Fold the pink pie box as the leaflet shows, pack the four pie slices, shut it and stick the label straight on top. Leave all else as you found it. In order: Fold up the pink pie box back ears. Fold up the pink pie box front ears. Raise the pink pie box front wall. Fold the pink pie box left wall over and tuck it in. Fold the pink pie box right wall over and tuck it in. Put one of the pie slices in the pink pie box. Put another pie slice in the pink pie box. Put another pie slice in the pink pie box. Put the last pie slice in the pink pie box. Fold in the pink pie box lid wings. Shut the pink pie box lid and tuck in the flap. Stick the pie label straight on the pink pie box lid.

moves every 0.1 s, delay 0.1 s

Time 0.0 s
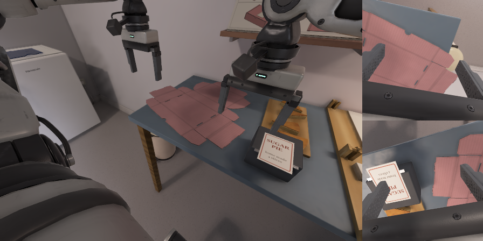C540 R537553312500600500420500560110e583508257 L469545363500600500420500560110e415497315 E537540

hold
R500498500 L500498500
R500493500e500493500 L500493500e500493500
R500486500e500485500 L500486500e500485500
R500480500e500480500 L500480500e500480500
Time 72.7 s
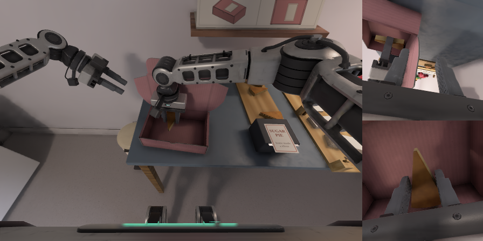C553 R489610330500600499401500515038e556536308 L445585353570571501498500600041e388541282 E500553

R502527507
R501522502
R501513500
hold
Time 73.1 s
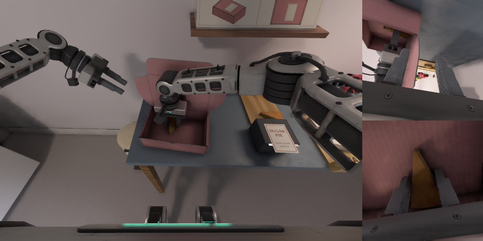C553 R490621333500600500401500515038e553543307 L445585353570571501498500600041e388541282 E500553

hold
R501499500500500500515
hold
R500500500
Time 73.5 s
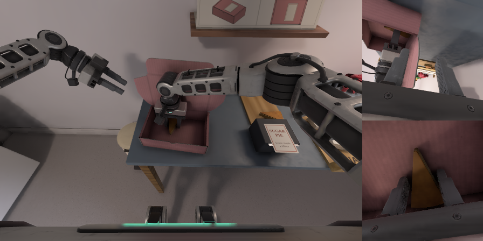C553 R490621333500600500401500515053e553543307 L445585353570571501498500600041e388541282 E500553

hold
R500498500
R500485499500499500500
R499470496500497500500
R499460487500492500500
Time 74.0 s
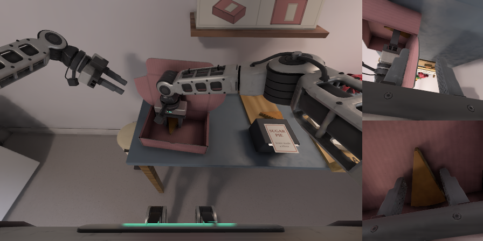C553 R490619333500600500401500514053e554542307 L445585353570571501498500600041e388541282 E500553

R501458478500486500500e515474502
R518469478500483500500e527477500
R536483482500482500500e541486496
R549494486499482500500e549491492
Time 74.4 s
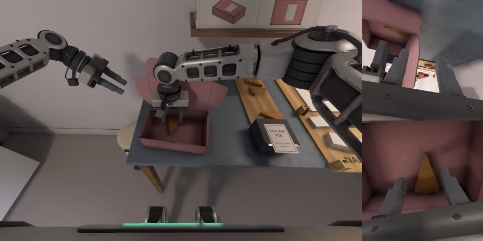C553 R493603326500600501400500496053e561532308 L445585353570571501498500600041e388542282 E500553

R553499487499483500500
R554501488499483499500
R555500489500483499500
R556501491500483499500
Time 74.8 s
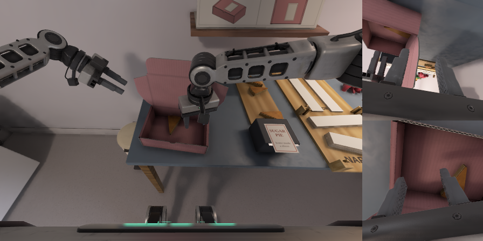C553 R514601320500600500404500470053e583529303 L445585353570571501498500600041e388541282 E500553

R556501495500482500500e547495470
R555500501499482500500e541493469
R554499508499482499500
R552499516500482499500
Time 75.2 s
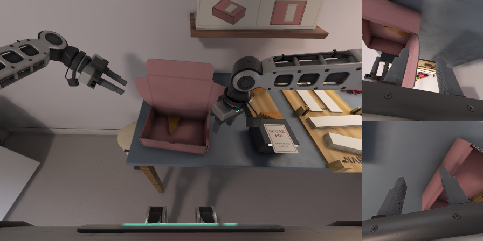C553 R539601318499600500416499446053e603528291 L445586353570571501498500600041e388542282 E500553

R550498522500482500500
R549498526500482500500
R548497528500482499500
R548498528500483499500
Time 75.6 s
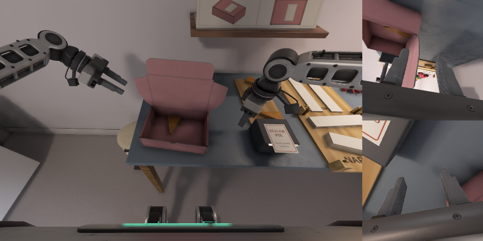C553 R561600326499600500433499426053e613528280 L445585353570571501498500600041e388542282 E500553

R548499528500483499500e504498494
R549501527501482499500e502498497
R549503524501482500500
R548511517500483500500
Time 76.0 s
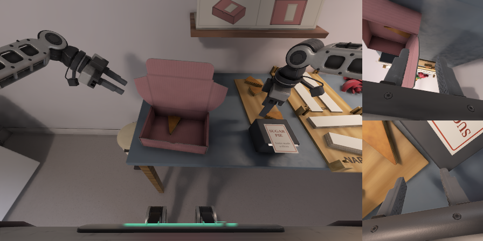C553 R582600338500600500454500411053e616527277 L445585353570571501498500600041e388542282 E500553

R543520511500484499500
R528528505500489499500
R513530502501495500500
R503520500501498500500
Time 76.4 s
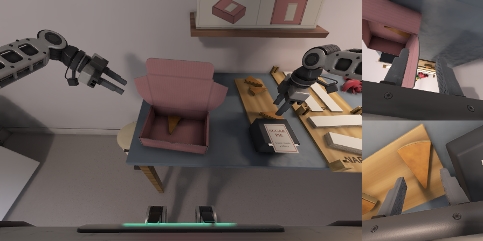C553 R599608344500600499474499404053e616531277 L445585353570571501498500600041e388541282 E500553

R500507500
hold
hold
R498505502500501500497
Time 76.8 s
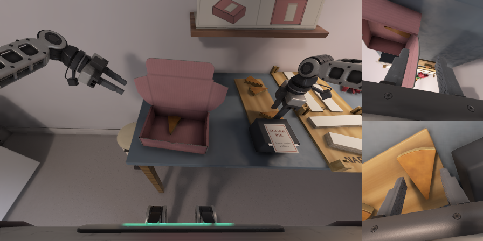C553 R600613344500600500475500403053e615533277 L445585353570571501498500600041e388541282 E500553

R497510504500501500496
R498514503499501500500
R499515501500501500497
R500510500e498502503
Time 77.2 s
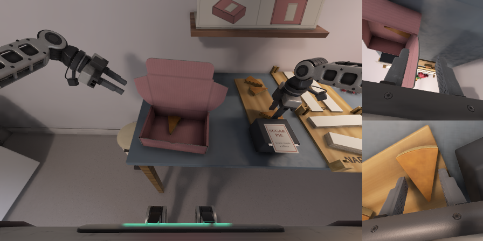C553 R599616345500600500474500403049e614535279 L445585353570571501498500600041e388541282 E500553

R500504500500500500497e498497503
Re499498501
R500499500500500500497
hold
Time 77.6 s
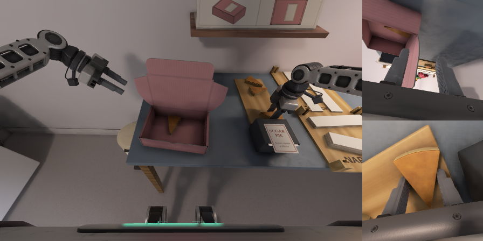C553 R599619345500600500474500403043e613535280 L445585353570571501498500600041e388542282 E500553

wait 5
R500500500500500500497
R500500500500500500496
R500500500500500500509
R500500500500500500497
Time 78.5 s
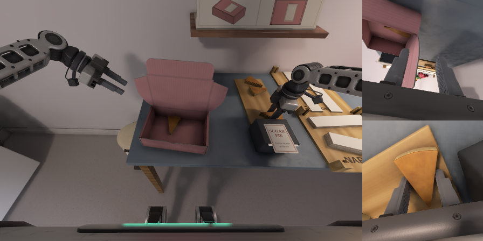C553 R599619345500600500474500404038e613536280 L445586353570571501498500600041e388542282 E500553

hold
R500500500500500500490
hold
R500500500500500500504
